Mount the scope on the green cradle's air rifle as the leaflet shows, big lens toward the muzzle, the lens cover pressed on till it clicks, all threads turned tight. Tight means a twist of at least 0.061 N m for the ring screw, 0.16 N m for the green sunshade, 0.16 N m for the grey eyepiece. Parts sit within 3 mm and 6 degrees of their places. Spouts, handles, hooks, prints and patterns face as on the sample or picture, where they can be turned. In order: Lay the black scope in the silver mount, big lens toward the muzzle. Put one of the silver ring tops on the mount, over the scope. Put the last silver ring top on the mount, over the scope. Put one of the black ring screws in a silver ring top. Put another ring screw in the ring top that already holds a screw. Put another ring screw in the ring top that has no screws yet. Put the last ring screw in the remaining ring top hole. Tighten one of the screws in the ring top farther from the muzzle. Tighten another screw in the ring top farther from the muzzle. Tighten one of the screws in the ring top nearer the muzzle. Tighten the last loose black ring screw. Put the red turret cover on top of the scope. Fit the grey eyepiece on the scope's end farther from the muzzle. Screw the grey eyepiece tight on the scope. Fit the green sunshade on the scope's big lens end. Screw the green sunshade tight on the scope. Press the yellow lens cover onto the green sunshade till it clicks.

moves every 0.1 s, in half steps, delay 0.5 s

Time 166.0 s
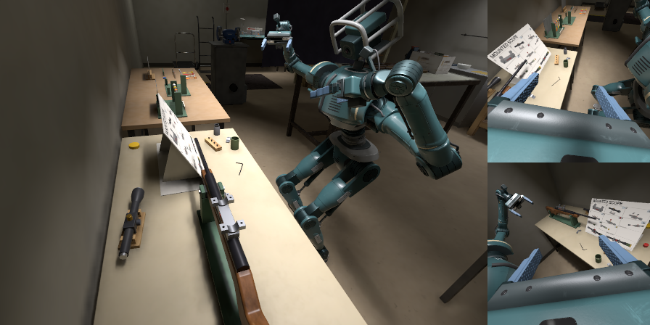C533 R541541557474537411405508531110e585573651 L568555428452548573587519545110e646583390

hold
B504500501
B513500503
B525500506
B537500509
B547501512
B555501514
B560501515
B562501515
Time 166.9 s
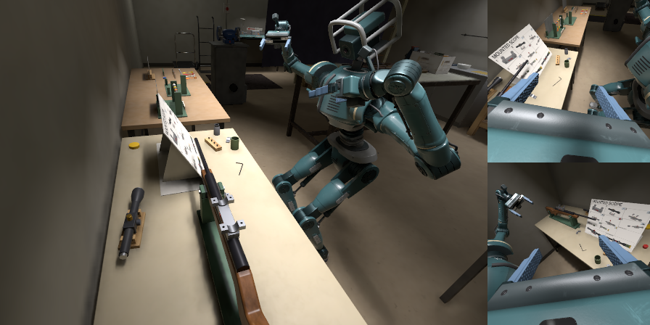C533 R535541555474537411405508530110e578573650 L564555426451548573587520545110e642583389

B562501515
B559501515
B554501514
B547500512
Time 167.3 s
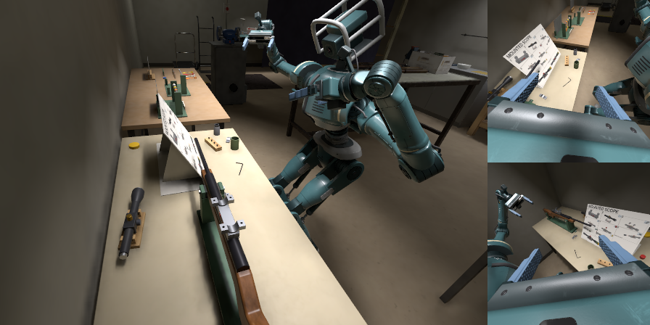C533 R511541545478537410404508526110e550573641 L545555417448548571585519549110e625583384

B537500509
B526500507
B513500504
hold
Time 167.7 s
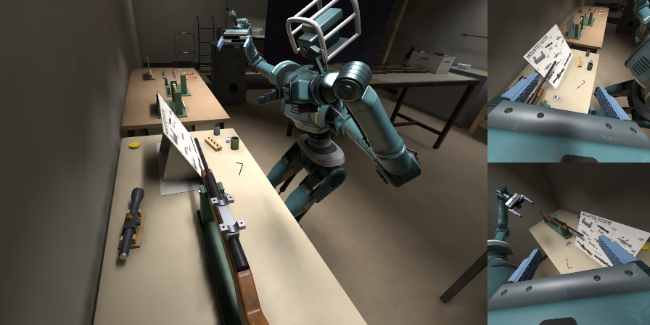C533 R484541532483537409403508522110e520573631 L524555406445548568583519553110e606583377

hold
hold
hold
hold
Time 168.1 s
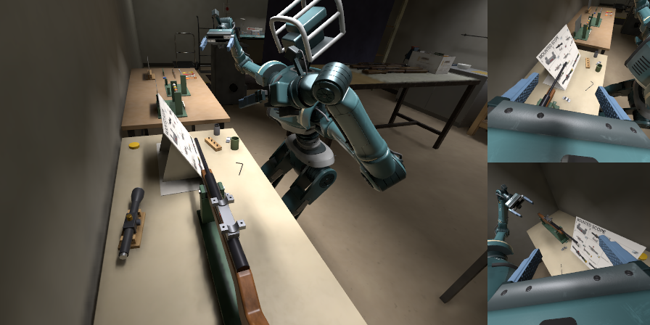C533 R472541526485537408402508520110e505573625 L515555401444548567582519555110e597583373

hold
L492506499502500500460
L480512499502498502460
L461524498504496501460
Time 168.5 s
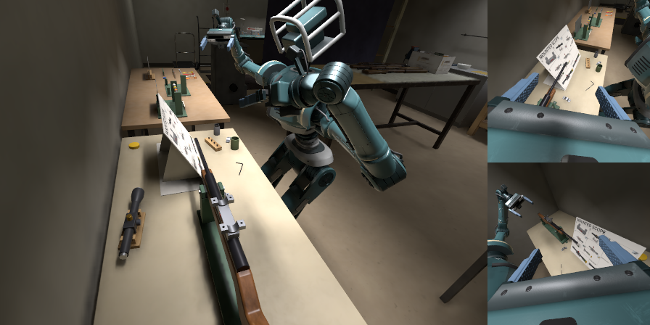C533 R473541526485537408402508520110e506573625 L515555401444548567582519555110e598583374

L443534499507494503460
L426544496507492503460e483504497
L416552494507490503463e463526496
L410554495507490503500e443546497
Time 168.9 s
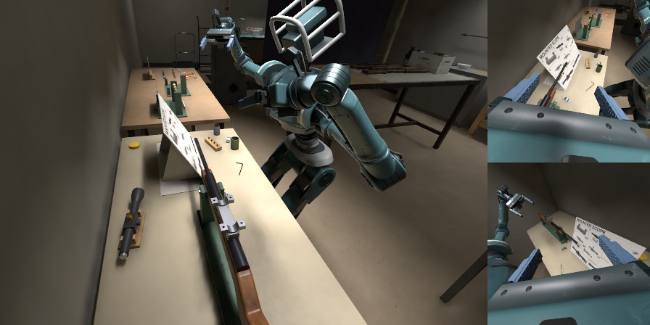C533 R473541526485537408402508520110e505573625 L513556401443547567581519555097e597583373

L410554495504492501500
L412556492500492500500
L413558490498492500500
L413560490494492501500
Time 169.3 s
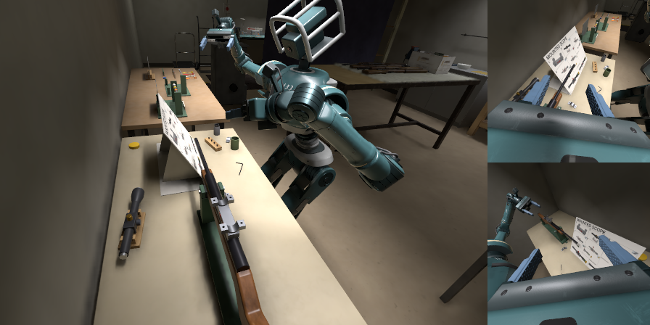C533 R473541526484537408402508520110e506573625 L498566400439543566578518561061e593585373

L413562490492492499500
L415562490489494498500
L419566489485496496500
L421570489479496495500
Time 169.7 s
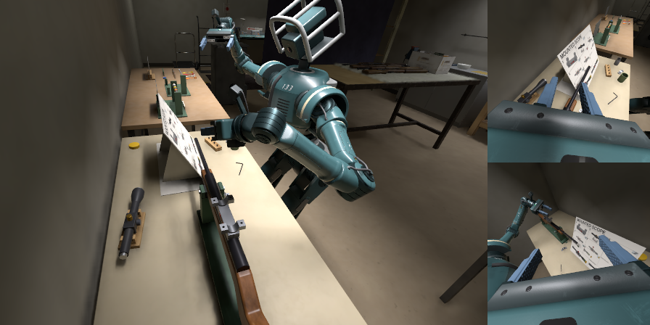C533 R473541526484537408402508520110e505573625 L478579399435542563574517565042e578594374

L423570488477496494500
L427570490473498494500
L432572491468500493500
L438570492466500493500
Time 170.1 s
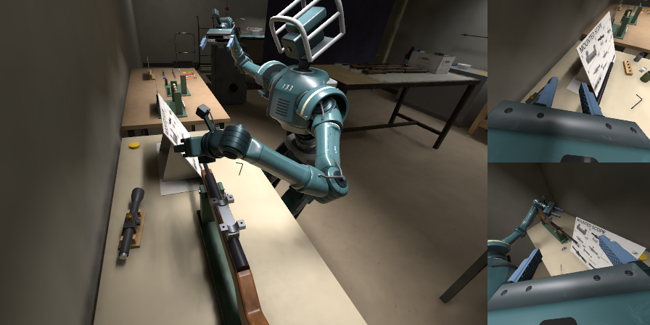C533 R473541526484537408402508520110e505573625 L460593396434548557572521566042e563599377

L446566495465500494500
L453560496465502494500
L459554499465502494500
L465552500464502492500
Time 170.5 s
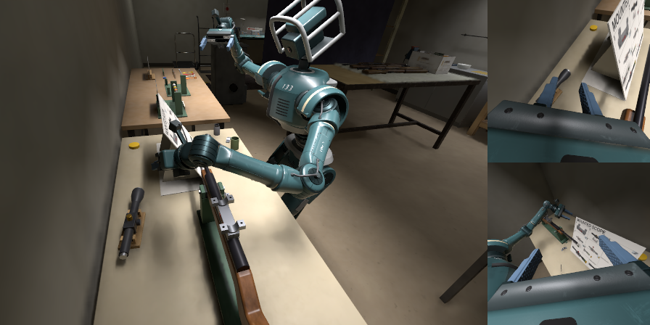C533 R473541526484537408402508520110e505573625 L444609394436562545573531561042e549599382

L470548501465504494500
L474542502466504493500
L478540504466504493500
L481536505465504496500
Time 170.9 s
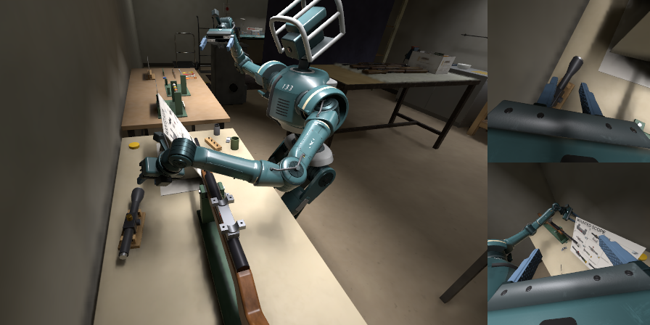C533 R473541526484537408402508520110e505573625 L433623394440575528576542550042e539598387

L483532507467504495500
L487526506473504494500
L490520504477502496500
L494512503486502498500
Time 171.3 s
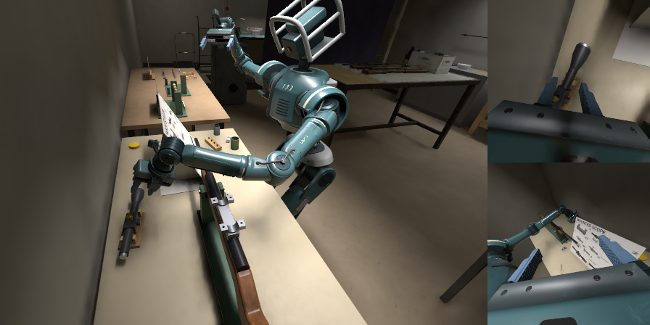C533 R473541526484537408402508520110e505573625 L427633394445583509580549534042e532597392

L496506503492502499500
hold
hold
hold
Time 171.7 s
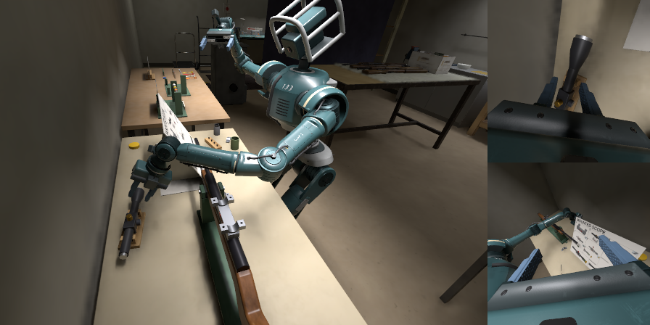C533 R473541526485537408402508520110e505573625 L424639395449585492583552521042e527597396

hold
hold
L498506500
L494512503
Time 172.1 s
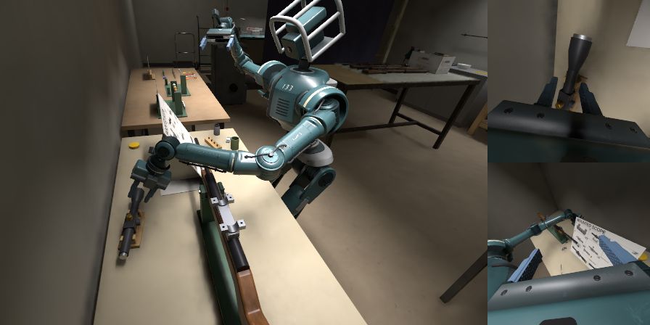C533 R473541526485537408402508520110e505573625 L424640395449585489583552518042e527597397

L490522504
L488526504
L486528502
L488528500
L489526498
L489524498
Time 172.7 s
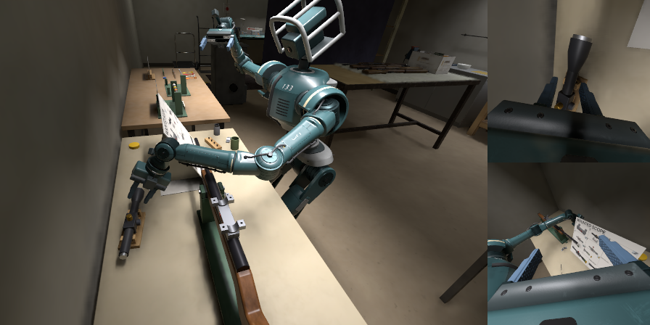C533 R473541526485537408402508520110e505573625 L423642396449585489583552518042e526598398

L491516497
L496510499
hold
hold
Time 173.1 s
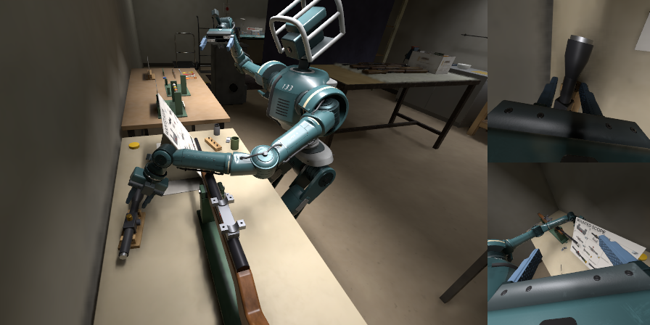C533 R473541526485537408402508520110e505573625 L420648396449585489583552518042e523599402

L500500500500500500460
L500500500500498498460
L500500500500500500460
L498500500500500500467
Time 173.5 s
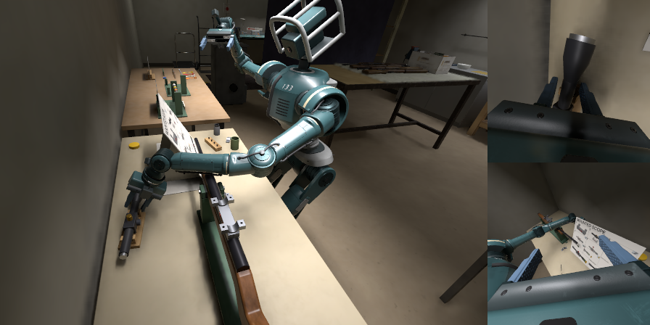C533 R473541526485537408402508520110e505573625 L419651396449585489583552518042e522600404

L500500500
hold
hold
hold
hold
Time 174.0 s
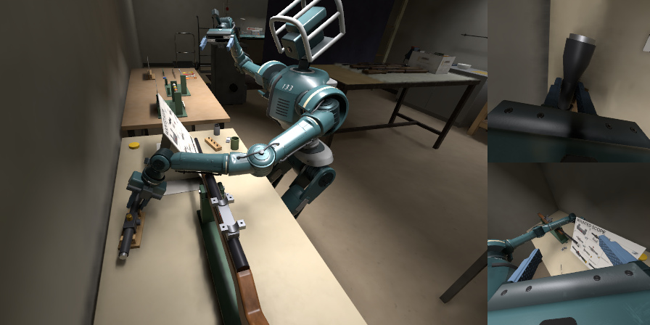C533 R473541526485537408402508520110e505573625 L419651396449585489583552518025e522599404

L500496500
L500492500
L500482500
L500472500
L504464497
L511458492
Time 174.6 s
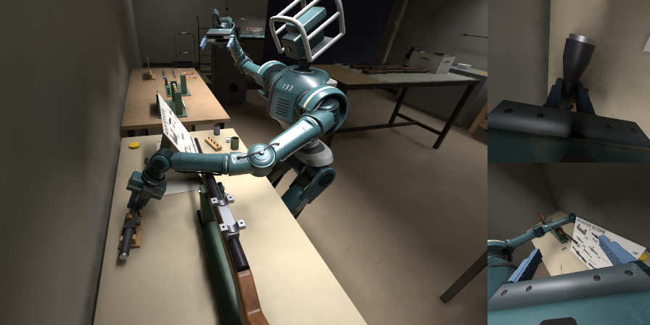C533 R473541526485537408402508520110e505573625 L419651396449585489583552519025e522599404

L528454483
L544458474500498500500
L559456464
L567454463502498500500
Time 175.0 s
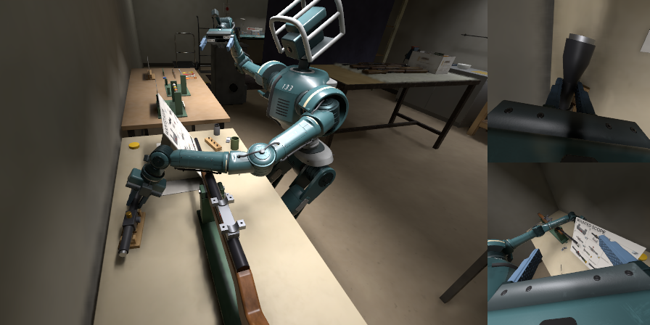C533 R473541526485537408402508520110e505573625 L419646395449586489583552519026e522598402

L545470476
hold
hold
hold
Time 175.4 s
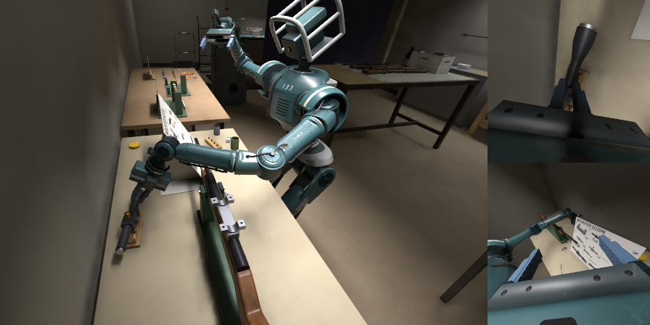C533 R473541526485537408402508520110e505573625 L428636390449585488583552519006e531595392

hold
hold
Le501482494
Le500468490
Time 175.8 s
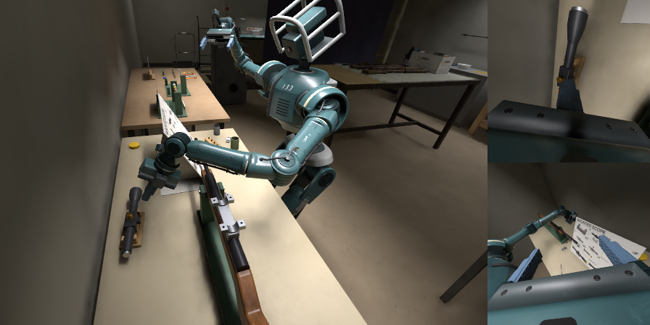C533 R473541526485537408402508520110e505573625 L433632387449585488583552520000e536594388

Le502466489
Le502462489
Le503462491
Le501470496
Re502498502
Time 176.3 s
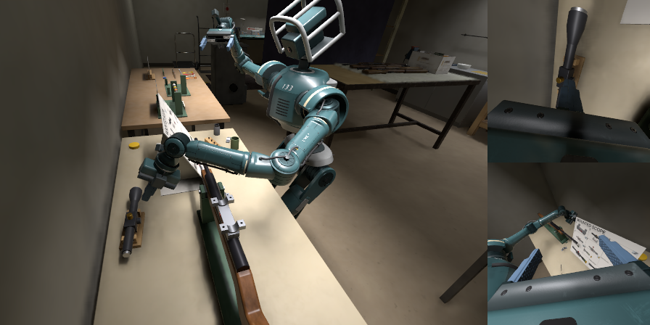C533 R473541526485537408402508520110e505573625 L433632387449585488583552520000e536591387

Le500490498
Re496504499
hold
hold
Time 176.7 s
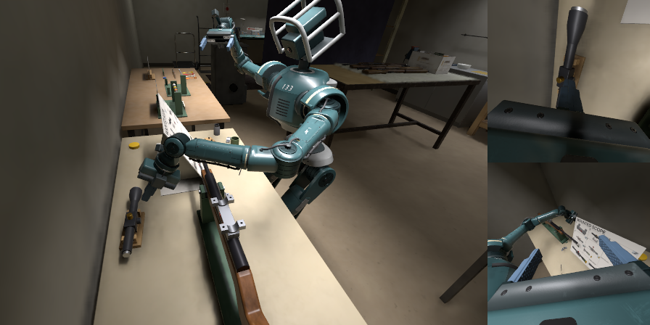C533 R473541526485537408402508520110e506572625 L434632387449585488583552520000e536583385

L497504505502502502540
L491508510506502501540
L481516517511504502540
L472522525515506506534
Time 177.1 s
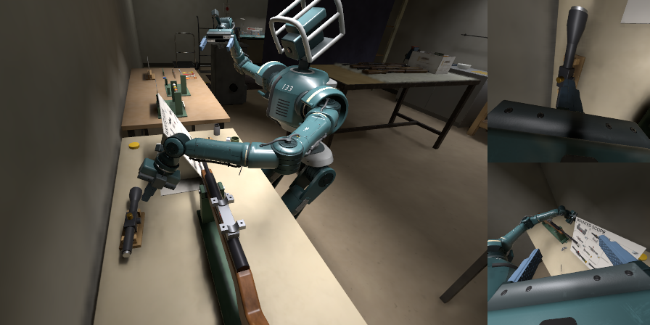C533 R473541526485537408402508520110e505573625 L433632387449585488583552521000e536582385

L468524530519508505500
L468522530517508505500
L473516523513506504500
L482512515509504503500
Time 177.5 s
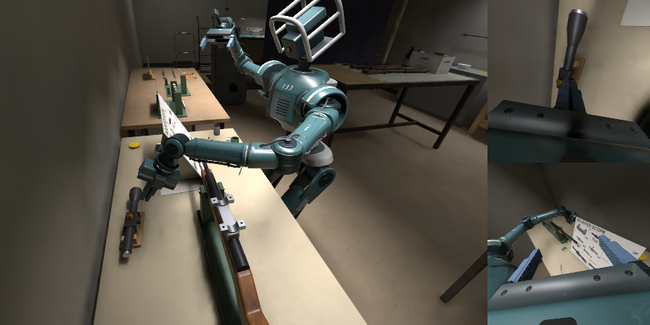C533 R473541526485537408402508520110e505573625 L432633388448585492583552521013e535583386

L489506510
L495504505502502502500
L498502500502500500500
hold
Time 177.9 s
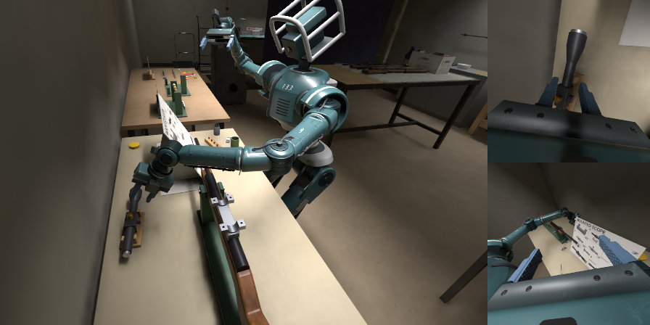C533 R473541526484537408402508520110e505573625 L425638395445583506582552523042e530588391

L498500502
hold
hold
hold
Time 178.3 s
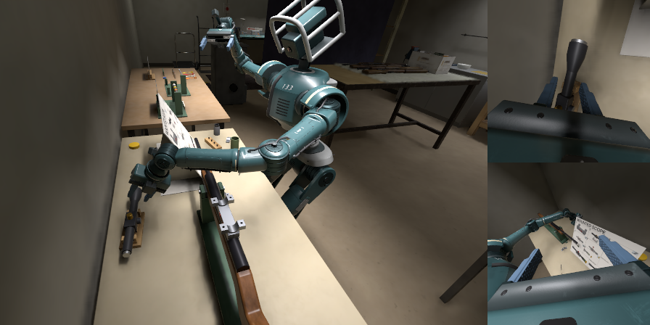C533 R473541526485537408402508520110e505573625 L423640396444583509582552524042e529589392

hold
L498504500
L494512499500502500500
L490522500
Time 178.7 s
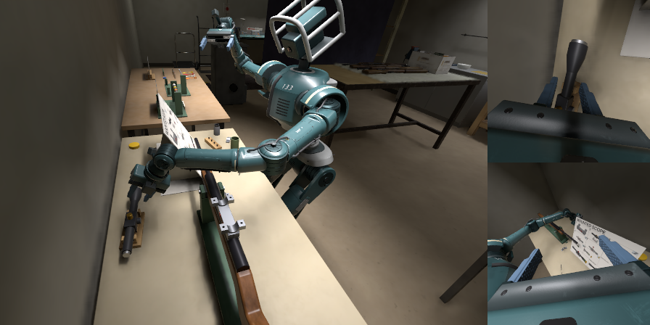C533 R473541526485537408402508520110e505573625 L423640396445583509582552524042e528589392

L486528500500502502500
L484528501
L484528501500502500500
L486526502
L490522502
L492516501
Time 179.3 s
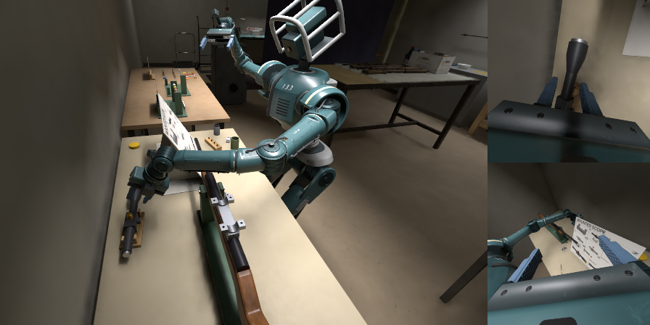C533 R473541526485537408402508520110e505573625 L421643396445583510582552523042e526591395

L494510501
L498504500
hold
hold
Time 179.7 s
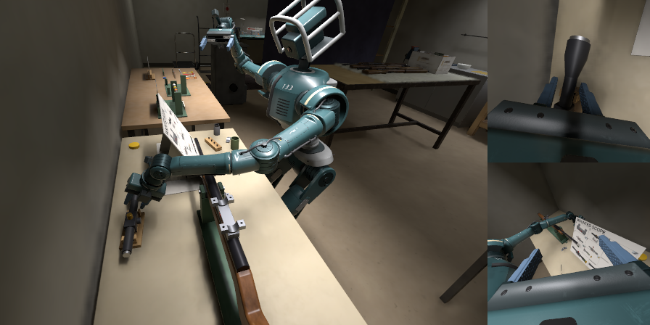C533 R473541526484537408402508520110e505573625 L418649397445583511582552522042e522593400

hold
L500500500500500500460
L500500500500500500460
L500500500500500500463
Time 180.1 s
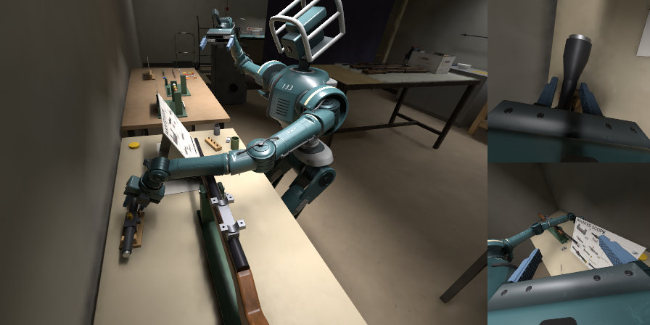C533 R473541526485537408402508520110e505573625 L417651397444582511582552522042e521594402

hold
hold
hold
hold
hold
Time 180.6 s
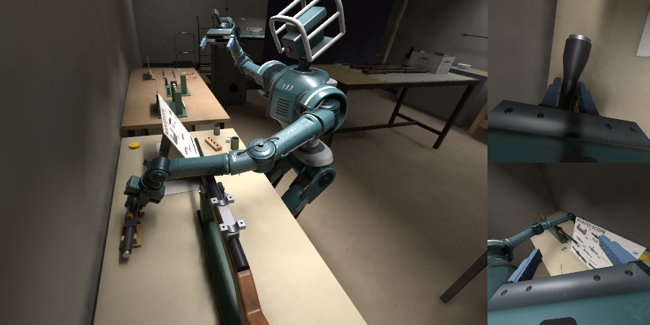C533 R473541526485537408402508520110e505573625 L417651397444582511582552522025e521594402

L500498500
L500494500
L500486500
L500478500
L500472500
L500468498
L500470500
L500478500
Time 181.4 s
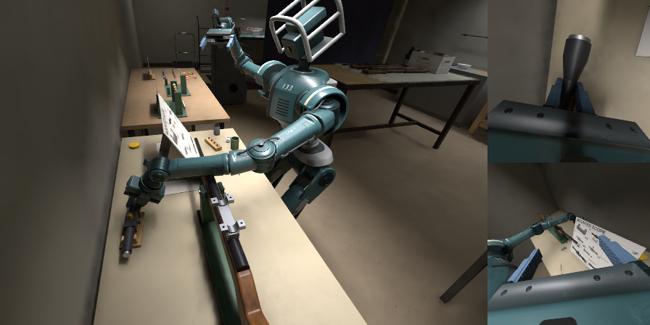C533 R473541526485537408402508520110e505573625 L417650397445583511582552523025e521593401

L500486500
L500490500
hold
hold
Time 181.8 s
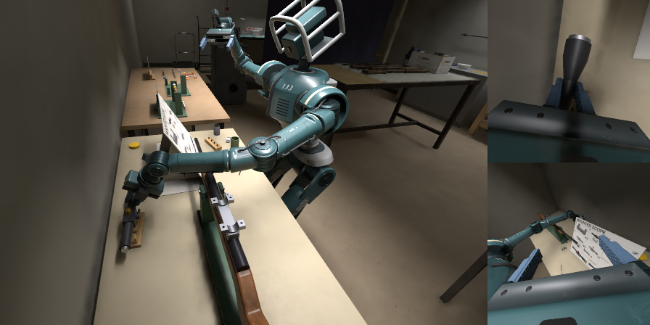C533 R473541526485537408402508520110e505573625 L417644397444582511582552523025e522591400

hold
L507490495
L518482489
L533468478
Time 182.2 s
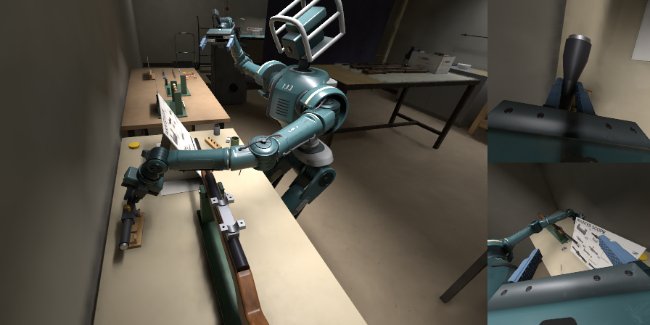C533 R473541526485537408402508520110e505573625 L417642397445582511582552523025e522590399

L546456470500498500500
L561444464
L573438462498498498500
L579438461
L581440464500498500500
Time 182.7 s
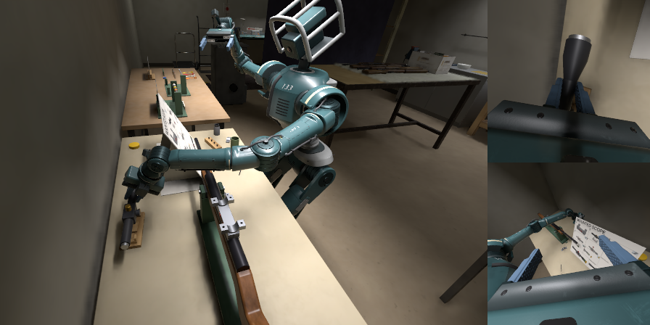C533 R473541526485537408402508520110e505573625 L420640395444582511582552523025e527588394

L584440468
L587442472500498500500
L587442474
L587442474500498498500
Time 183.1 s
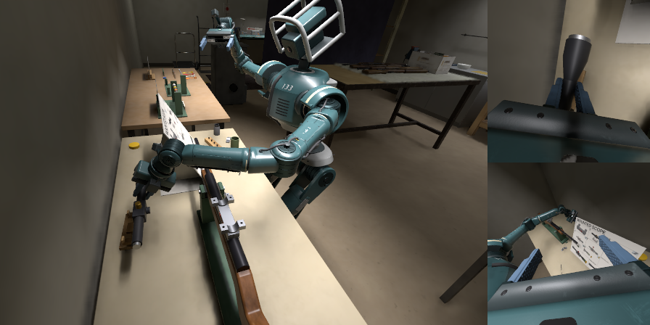C533 R473541526485537408402508520110e505573625 L434628387445583509582552524025e542583382

L587442475
L587444475500498500500
L583446476
L578452479498498500500
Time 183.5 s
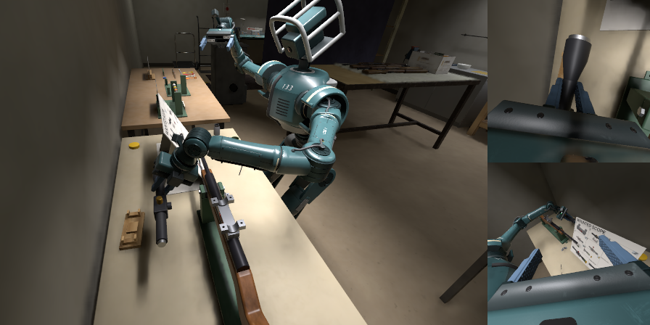C533 R473541526485537408402508520110e505573625 L453615381444582509581552526025e560579374

L566458481
L552466483
L538476488
L527482491
